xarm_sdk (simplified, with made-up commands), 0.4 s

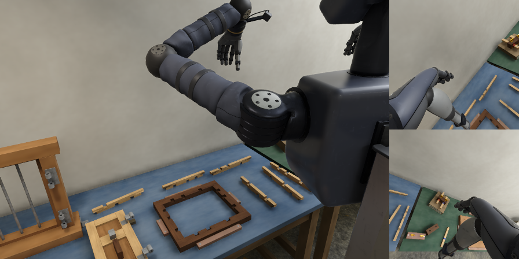R 455 -318 1486, 0 0 -100, 100 0 0, 96, tips 15 -12 123, 21 106 124, 4 106 125, -13 107 122, -28 104 102. L 526 147 1465, 0 0 -100, -100 0 0, 96, tips 15 12 123, 21 -106 124, 4 -106 125, -13 -107 122, -28 -104 102. Base. Camera -442 445 1653, 90 -13 -41, -16 -99 -4
right.set_servo_cartesian([454.6, -317.5, 1485.7, 179.8, -0.2, 89.9])
right.set_gripper_position(850)
right.move_thumb(14.9, -12.0, 123.1)
right.move_index(21.1, 105.7, 124.2)
right.move_middle(3.9, 106.3, 125.3)
right.move_ring(-12.5, 106.7, 121.6)
right.move_little(-28.1, 104.4, 102.2)
left.set_servo_cartesian([526.1, 147.2, 1464.6, -179.9, 0.1, -90.1])
left.set_gripper_position(850)
left.move_thumb(15.1, 12.0, 123.1)
left.move_index(21.1, -105.6, 124.2)
left.move_middle(4.0, -106.2, 125.3)
left.move_ring(-12.5, -106.9, 121.5)
left.move_little(-28.1, -104.4, 102.2)
base.move(0.0, 0.0, 0.0)

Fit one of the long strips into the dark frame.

right.set_servo_cartesian([460.2, -311.5, 1485.3, 180.0, 0.0, 90.0])
left.set_servo_cartesian([530.8, 152.9, 1462.2, -180.0, 0.0, -90.0])
base.move(-9.3, 0.1, -1.6)
